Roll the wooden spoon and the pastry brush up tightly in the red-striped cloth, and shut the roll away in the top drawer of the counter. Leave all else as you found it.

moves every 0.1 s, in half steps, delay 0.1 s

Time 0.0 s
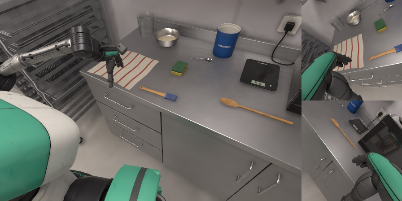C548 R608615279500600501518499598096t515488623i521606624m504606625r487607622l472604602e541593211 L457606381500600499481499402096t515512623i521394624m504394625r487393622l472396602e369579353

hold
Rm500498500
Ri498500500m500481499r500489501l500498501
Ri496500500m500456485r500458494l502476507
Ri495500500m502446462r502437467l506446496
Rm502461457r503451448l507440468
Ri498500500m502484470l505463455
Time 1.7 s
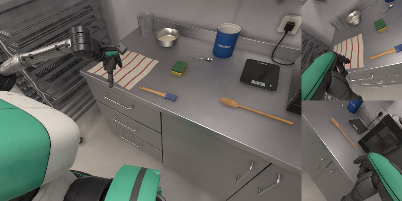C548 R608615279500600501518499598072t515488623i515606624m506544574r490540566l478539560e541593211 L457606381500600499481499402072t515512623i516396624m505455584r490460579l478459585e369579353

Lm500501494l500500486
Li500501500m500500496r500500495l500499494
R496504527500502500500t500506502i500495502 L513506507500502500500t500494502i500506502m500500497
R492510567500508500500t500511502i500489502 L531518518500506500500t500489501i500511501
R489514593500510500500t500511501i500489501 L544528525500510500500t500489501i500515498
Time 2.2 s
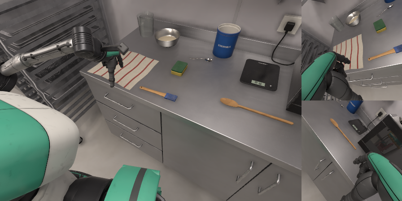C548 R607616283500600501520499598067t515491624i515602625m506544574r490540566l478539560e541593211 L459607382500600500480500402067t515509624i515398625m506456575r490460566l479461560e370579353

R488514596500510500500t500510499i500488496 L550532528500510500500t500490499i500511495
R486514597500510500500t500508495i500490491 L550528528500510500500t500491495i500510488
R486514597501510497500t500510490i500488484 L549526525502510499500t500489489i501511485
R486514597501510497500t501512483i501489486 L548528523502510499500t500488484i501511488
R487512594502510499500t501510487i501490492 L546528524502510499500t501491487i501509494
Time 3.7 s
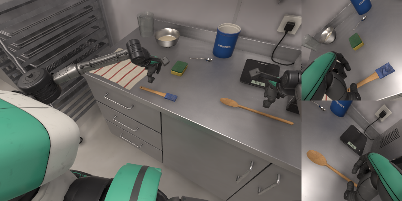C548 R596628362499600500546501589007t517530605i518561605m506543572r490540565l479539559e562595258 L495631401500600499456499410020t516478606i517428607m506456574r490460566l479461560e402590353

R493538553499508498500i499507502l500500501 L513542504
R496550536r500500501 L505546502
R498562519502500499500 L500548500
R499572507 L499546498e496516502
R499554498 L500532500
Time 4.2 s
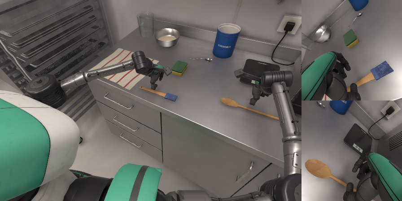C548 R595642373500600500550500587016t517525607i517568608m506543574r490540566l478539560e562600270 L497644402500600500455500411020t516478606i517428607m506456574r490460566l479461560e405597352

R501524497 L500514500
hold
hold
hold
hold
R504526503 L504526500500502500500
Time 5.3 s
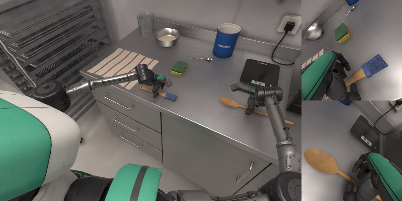C548 R597658374500600500550500587016t517525607i517568608m506543574r490540566l478539560e561603271 L499658402500600500453500412020t516478606i517428607m506456574r490460566l479461560e406603351

R499518498 L499516498
R499516498 L500514500
L500510500
Rt501500501
Ri499501502
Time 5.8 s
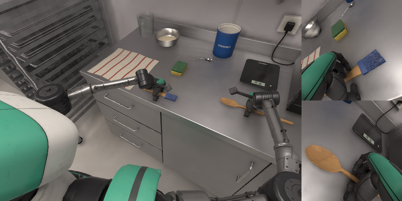C548 R597661374500600501550499586015t516526606i517568606m506543574r490540566l478539560e561604272 L498663402500600500453500412020t516478606i517428607m506456574r490460566l479461560e407606351

hold
hold
Li500501501
L504502503
Rt502499502i500501503
Ri499501503
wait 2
R500510500t501502501i500498502 Lt500498500i500503500
R500504500t501505500i501495501 Lt501495500i501505500
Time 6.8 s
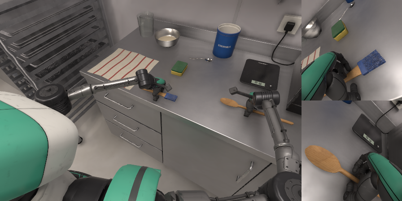C548 R597661374500600501550499587014t517526607i517568608m506543574r490540566l478539560e561604272 L499662402500600500453501412019t516477606i517430608m506456574r490460566l479461560e407606351

hold
R499504498i501495500 Li501505500
Rt500502500i500495500 L500502500t500498500i500504500
Ri500495500 Lt500498500i500504500
Rt500502500i500495500 Lt500497501i500504501
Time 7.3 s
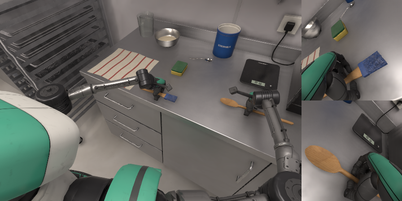C548 R597661374500600500550500587005t518531607i518560607m506543574r490540566l478539560e561604272 L499663402500600500453500412011t517472606i518436607m506456574r490460566l479461560e407606350

Rt500503500i501496501 Lt500497500i500499500
Rt500504500i501496501 Lt500500499i500501500
Rt500502500i500501500 Lt500498498i500503498m500500498r500500498l500500498
Rt500501499i500499499m500500499r500500499 Lm500500497r500500497l501500497
Rt500503498i500497498m500500497r500500497l501500497 Lt501497499i501504499m500500497
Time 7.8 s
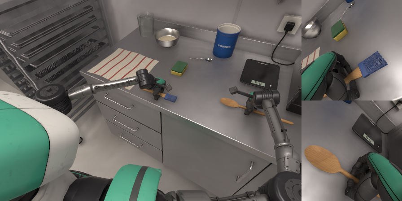C548 R597661374500600500550500587001t518534607i519557608m506543574r490540566l478539560e561604272 L499663402500600500453500412008t517471606i518437607m506456573r490460565l478461558e407606350

Rt500502498 Lm500500497r500500497l501499497
Rt500503499i500496499m500500497r500500497 Lm500500497r500500497
R500496500m500500497r500500497l501500498 L502494499m500500497l500500498
R500490500m500500497r500500497l500500498 L502488499m500500497r500500497l500500498
R500484500m500500497r500500497l500500498 L502484499
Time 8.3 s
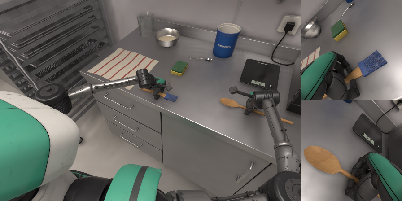C548 R597660374500600500550500587001t517534606i519556608m506543569r490540562l479539556e561604272 L499662402500600500453500412008t518469606i518437607m506456568r491460561l479460555e407606350

R499480498 L498482501m500500497r499499498l500499498
R499482498t501504498i501496498m500500497r500501498l500501498 L498482501
R500482500 L499482498
R500474500 L499474498t499499499m500499499r500499499e499482503
R500466500m500501499r500501499l500501499 L500466500e499476503
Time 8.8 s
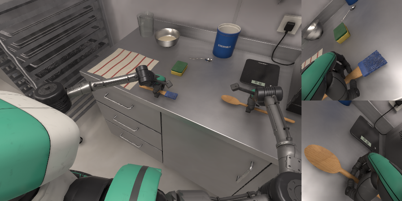C548 R597656374500600500550500586000t518534606i519556608m506543565r490541559l479540553e561603271 L499658402500600500453500412008t518469606i518437607m506456565r490459558l479459552e407604351

R500454500 L500456500
R499452498 L499452498
R499468498 L497468499
R500488500 L498488501
Rr499501499
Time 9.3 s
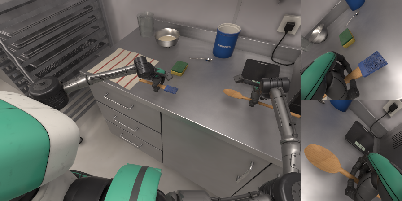C548 R597646374500600500550500587001t518534606i519556608m506544565r490541558l478541552e562601271 L499648402500600500453500412008t517470606i518437607m506455564r490458558l479459552e406599351

hold
hold
hold
L499498498
L498498496
hold
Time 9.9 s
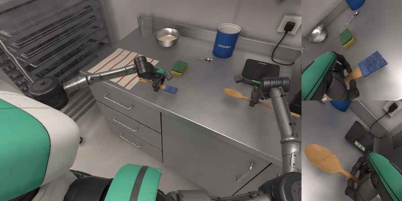C548 R597646374500600500550500587001t518534606i519556608m506544565r490542557l478541552e562601271 L499648402500600500453500412008t517470606i518437607m506455564r490458558l479459552e406599351

L497498499
hold
hold
R497494499 L500494500
R499480498e497492499 L500480500e504510491
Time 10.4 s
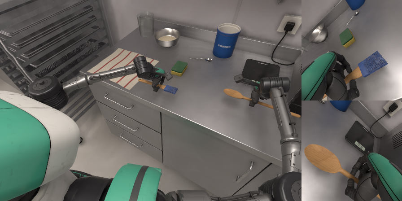C548 R597646374500600500550500587001t518534606i519556608m506544565r490542557l478541552e562601271 L498648402500600500453500412008t517470606i518437607m506455564r490458558l479459552e406598352

R499462498e496482500 L499462498e509510482
R499448498e494472501 L498448496e511496477
R499444498e493474504 L498446496e515490477
R499452498e493476504 L499454498e513484478
R500462500e493474504 L501462502e511478478
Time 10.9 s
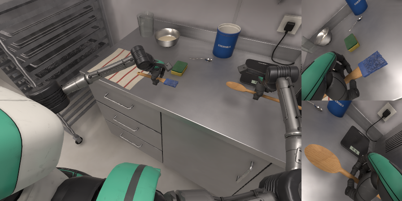C548 R597634374500600500550500587001t518534606i519556608m506544565r490542557l478541552e560596272 L498635402500600500453500412008t517470606i518437607m506455564r490458558l479459552e408598347

R499464503e493474504 L501464502e512476480
R500464500e493478504 L500466500e511478481
R498466501e493480504 L499468498e512478480
R500470500e491480505 L499470498e513480478
R500480500e489486505 L500480500e515484477
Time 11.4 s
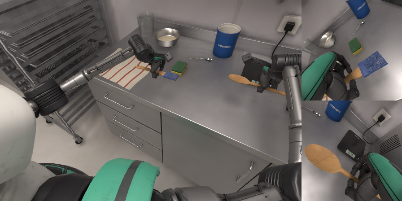C548 R597623374500600500550500587001t518534606i519556608m506544565r490542557l478541552e558588273 L499625402500600500453500412008t517470606i518437607m506455564r490458558l479459552e412591341

Re491500505 L500496500e512500485
R500502500
hold
hold
hold
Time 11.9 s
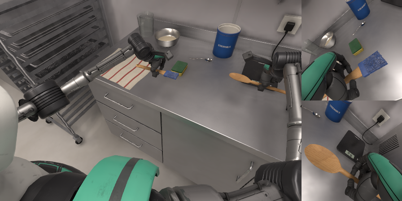C548 R597623374500600500550500587001t518534606i519556608m506544565r490542557l478541552e557589274 L499625402500600500453500412008t517470606i518437607m506455564r490458558l479459552e414591339

B501501499
B503506496
B508514491
B513522485
B518530480
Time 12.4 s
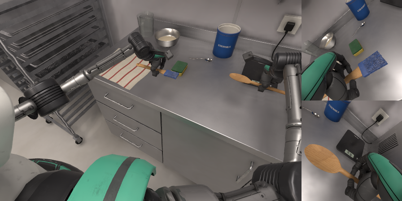C548 R596623373500600500552500586001t518534606i519556608m506544565r490542557l478541552e555589274 L499624403500600501451501413008t517470606i518437607m506455564r490458558l479459552e412591341

B523538475
B527545470
B530549466
B533553464
B535556462
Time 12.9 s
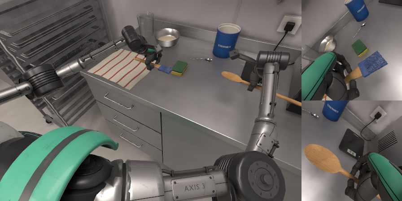C548 R587623374500600500561500579001t518534606i519556608m506544565r490542557l478541552e537589279 L493624414500600501442501418008t517470606i518437607m506455564r490458558l479459552e402591360

B536557461
Rt501503499 B536557461
B535556462
B533553464
B530549467
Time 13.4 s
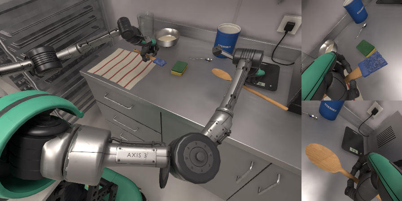C548 R576623376500600500572500570001t518534607i519556608m506544565r490542557l478541552e513589289 L489625430500600500431500428008t517470606i518437607m506455564r490458558l479459552e391591389

B526544471
B523537475
Lt500499500i500505498 B519530480
B513523485
B507514491
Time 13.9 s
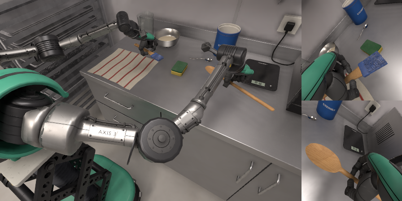C548 R569623379500600500578500563001t518534607i519556608m506544565r490542557l478541552e497588299 L487625441500600500424500435008t518470606i518438607m506455564r490458558l479459552e386591411

hold
hold
hold
hold
hold
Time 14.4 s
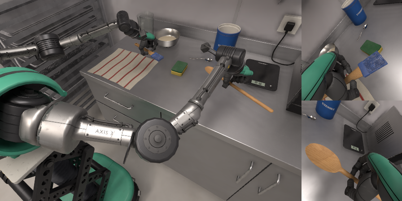C548 R568623378500600500579500562001t518534607i519556608m506544565r490542557l478541552e494588300 L488624440500600501424501436008t518470607i518438607m506455564r490458558l479459552e385591414

hold
hold
hold
hold
hold
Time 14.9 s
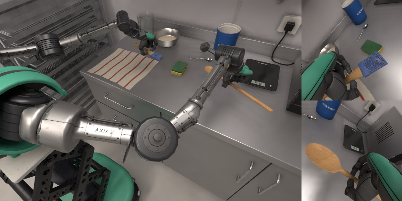C548 R568623378500600500579500562001t518534607i519556608m506544565r490542557l478541552e494588300 L487624441500600500424500435008t518470607i518438607m506455564r490458558l479459552e385591414

E503502
E520511
E544525
E563536
E561535
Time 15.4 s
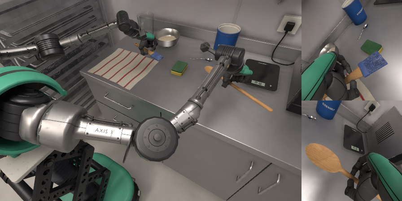C548 R568623378500600500579500562001t518534607i519556608m506544565r490542557l478541552e494588300 L487624441500600500424500435008t518470607i518438607m506455564r490458558l479459552e385591414

hold
hold
hold
hold
hold
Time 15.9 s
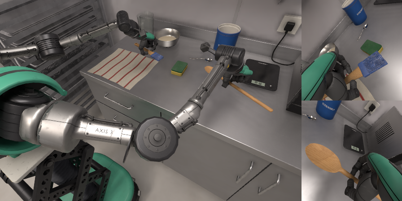C548 R568623378500600500579500562001t518534607i519556608m506544565r490542557l478541552e494588300 L487624441500600500424500435008t518470607i518438607m506455564r490458558l479459552e385591414

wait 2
R461504525500496500500 L458500524500496500500e461510539
R424510548500494500500 L420504549500492500500e421516574
R409510558500494500500 L402508558500492500500e410520571
R410510560500494500500 L402508555498492501500e414522555
R412510559500492500500 L404508554498492501500
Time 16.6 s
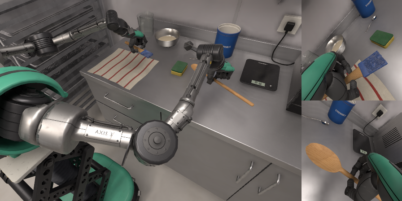C548 R553625388500600500576500565001t518534607i519556608m506544565r490542557l478541552e494590299 L472626451501600501427501432008t518470607i518438607m506455564r490458558l479459552e372594425

R412514556500492500500 L406508553498492501500
R416512554501492502500 L405506556498490501500e420528523
R415512557501492502500 L403506557498490501500e421524517
R413510558500494500500 L405508556500492500500e421516517
R411512557498494501500 L407508555500492500500e421508515
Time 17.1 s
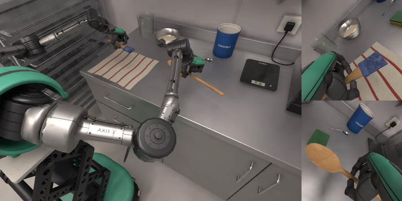C548 R530629404500600500571499570001t518534607i519556608m506544565r490542557l478541552e493594303 L446628466501600501433501426008t518470607i518438607m506455564r490458558l479459552e350601434

R412512556498492501500 L407506555498492501500
R417510556500492500500 L407506555498492501500
R414512555501492502500 L406508553500490500500t500498498i501503499
R412512556501492502500 L405506556501490502500
R412512556500492500500 L407506555498492501500
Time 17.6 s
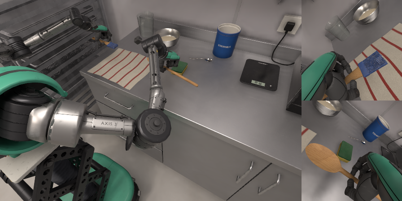C548 R506632419500600500566500575001t518534607i519556608m506544565r490542557l478541552e490601315 L420630481501600501440501420008t518470607i518438607m506455564r490458558l479459552e328603436

R415510557500494500500e482516557 L409506554498492501500
R413510558500494500500e480514558 L409506554500492500500
R412512556500492500500e475514561 L414506550500492500500
R412512556502492499500e470514562 L444504531
R414512555502494499500
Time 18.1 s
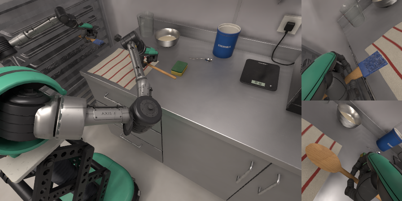C548 R479636436500600500561500579001t518534607i519556608m506544565r490542557l478541552e483607335 L396632495501600500446500416008t518470606i518438608m506455564r490458558l479459552e309600434

R416512554500494500500
R414512555500492500500
R412512556500492500500
R414510555503492501500
R416512554503494501500e453496556
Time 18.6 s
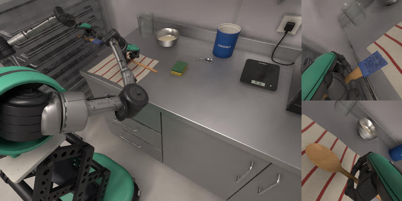C548 R458639450500600499556500583001t518534607i519556608m506544565r490542557l478541552e473609349 L396632495500600500446500416008t518470606i518438608m506455564r490458558l479459552e309600434

R419514552500494500500 L500498500
R429518545500494500500
R443526537502494499500
R461540525t499503499i500496497
R476550515
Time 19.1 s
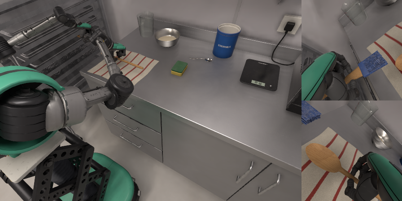C548 R439645463500600500551500586001t518534607i519556608m506544565r490542557l478541552e460608362 L396632495500600500446500416008t518470606i518438608m506455564r490458558l479459552e310600434

R489556505
R497554499
R502542499
R500528500
R500514500
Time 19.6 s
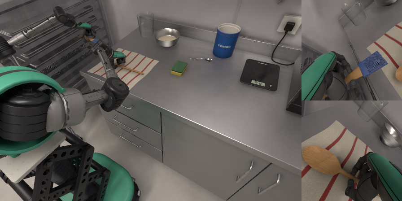C548 R437658464500600500551500586001t517534607i519555607m506544565r490542557l478541552e455612362 L396632495500600500446500416008t518470606i518438608m506455564r490458558l479459552e310600434

R499504498
hold
hold
Rt501503499i501497499 Lt499497498i500505498
Rt500501500i500499500 Lt500495498i501507497r500499499
Rt500499500i500501500 Lm500500499l500499499
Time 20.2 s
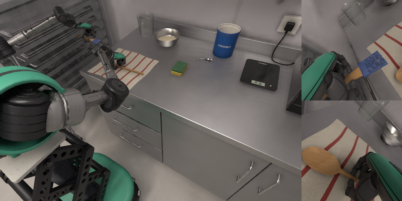C548 R437660464500600500551500586001t517534607i519555607m506544565r490542557l478541552e455613362 L396632495500600500446500416008t518470606i518438608m506455564r490458558l479459552e310600434

Rt500499500 Lt500493497i501508497
Rt500498499i500502499 Lr500499499
Rt500497500i500502499
Rt500495500i499507500m500500502r500499502l500500501
Rt499491501i498511501m500499505r500499504l500499504
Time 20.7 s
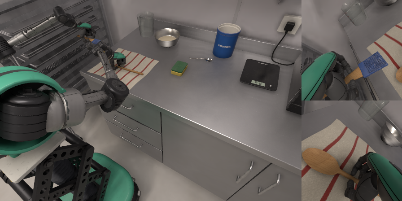C548 R437659464500600500551500586005t517531607i519558607m506544565r490542557l478541552e455613362 L396632495500600500446500416007t517469607i518439608m506455563r490457556l478458551e310600434

Rt500495500m500499507
Rt500498499m500500506l500500503
Ri500502500m500500504r500500502l500500502
hold
Rm500500501r500500502l501500502
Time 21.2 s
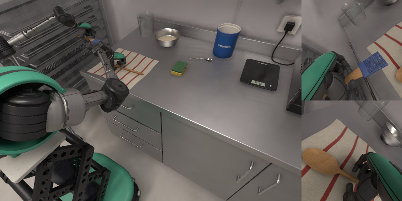C548 R437659464500600500551500586017t517524606i517569608m506543573r490541562l478540557e455613362 L396632495500600500446500416007t517469607i518439608m506455563r490457556l478458551e310600434

Rm500500501r500500502
Rr500500502l501500501
Rr500500502l500499501
hold
Rr500499501
R500498500
Rl501500500
hold
R500490500
R500480500
R502468499e514486503
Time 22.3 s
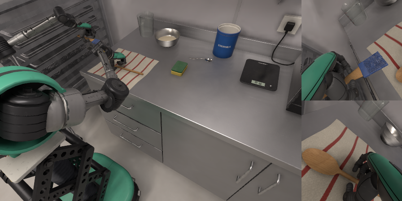C548 R437659464500600500551500586017t517524606i517569608m506543574r490540566l479539559e455613362 L396632495500600500446500416007t517469607i518439608m506455563r490457556l478458551e310600434

R507458496 L504500495
R521456484 L531506478
R538460471 L561512458e534508505
R562468456 L576514449
R577472446498502501500 L580514447501502502500
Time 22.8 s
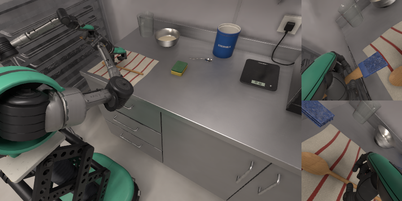C548 R442649461501600501551499586017t517524606i517569608m506543574r490540566l479539559e461610360 L402634491501600500446500416007t517469607i518439608m506455563r490457556l478458551e313602434

R583476440 L577516446
R581476441 L574514448502502499500
R579476445 L572514449
R578476443500502500500e548486438 L574516448500502500500
R579476442e546482438 L575514450500502500500
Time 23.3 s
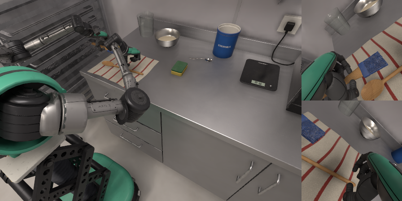C548 R463642445500600500552499585017t517524606i517569608m506543574r490540566l479539559e476610344 L423638477500600501444501417007t517469607i518439608m506455563r490457556l478458551e328606434

R582476443498502501500e541482438 L574516448500502500500
R581476441e536480437 L575516447
R579474442 L576516449500502500500
R579474442500502500500 L576514449
R574478445 L569514451502502499500
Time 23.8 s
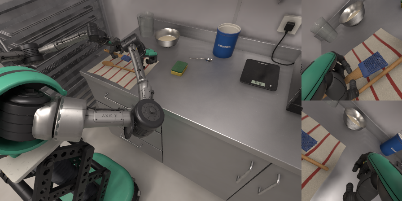C548 R485635430500600500553500585017t517524606i517569608m506543574r490540566l479539559e487605326 L444642463500600500443500418007t517469607i518439608m506455563r490457556l478458551e346609431

R547484465 L542506469e534496490
L512502490
L498500501499500498500
R498500504
L498502501
